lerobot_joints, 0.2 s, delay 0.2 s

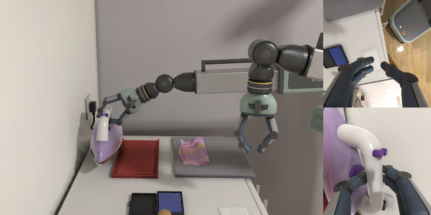R joints 29 86 247 8 -25 -9, 831 -582 164, 80 -37 -47, 43 -20 88, 8, tips 0 -19 144, 12 6 145, -12 6 145. L joints -28 100 177 0 -100 -15, 572 -104 183, 0 0 -100, -74 68 0, 14, tips 0 17 146, 12 -15 146, -12 -15 146. Torso joints 593. Camera 1174 554 539, -43 -86 -28, -89 45 1
{"right_j1.pos": 28.7, "right_j2.pos": 86.4, "right_j3.pos": 247.0, "right_j4.pos": 8.2, "right_j5.pos": -24.6, "right_j6.pos": -9.2, "right_grip.pos": 7, "right_thumb_x.pos": 0.0, "right_thumb_y.pos": -19.4, "right_thumb_z.pos": 144.5, "right_index_x.pos": 11.5, "right_index_y.pos": 5.7, "right_index_z.pos": 145.1, "right_middle_x.pos": -11.5, "right_middle_y.pos": 6.0, "right_middle_z.pos": 145.2, "left_j1.pos": -27.5, "left_j2.pos": 100.3, "left_j3.pos": 177.0, "left_j4.pos": 0.2, "left_j5.pos": -100.2, "left_j6.pos": -14.9, "left_grip.pos": 11, "left_thumb_x.pos": 0.0, "left_thumb_y.pos": 16.5, "left_thumb_z.pos": 145.5, "left_index_x.pos": 11.5, "left_index_y.pos": -14.9, "left_index_z.pos": 146.5, "left_middle_x.pos": -11.5, "left_middle_y.pos": -15.2, "left_middle_z.pos": 146.5, "t1.pos": 592.8}

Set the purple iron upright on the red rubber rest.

{"right_j1.pos": 29.0, "right_j2.pos": 87.7, "right_j3.pos": 186.9, "right_j4.pos": -1.2, "right_j5.pos": -28.6, "right_j6.pos": 1.6, "right_grip.pos": 0, "right_thumb_x.pos": 0.0, "right_thumb_y.pos": 1.8, "right_thumb_z.pos": 134.9, "right_index_x.pos": 11.5, "right_index_y.pos": -7.5, "right_index_z.pos": 138.4, "right_middle_x.pos": -11.5, "right_middle_y.pos": -7.5, "right_middle_z.pos": 138.4, "left_j1.pos": -27.5, "left_j2.pos": 100.3, "left_j3.pos": 176.2, "left_j4.pos": 0.2, "left_j5.pos": -100.1, "left_j6.pos": -14.9, "left_grip.pos": 12, "left_thumb_x.pos": 0.0, "left_thumb_y.pos": 16.6, "left_thumb_z.pos": 145.7, "left_index_x.pos": 11.5, "left_index_y.pos": -14.3, "left_index_z.pos": 146.4, "left_middle_x.pos": -11.5, "left_middle_y.pos": -15.9, "left_middle_z.pos": 146.6, "t1.pos": 593.2}
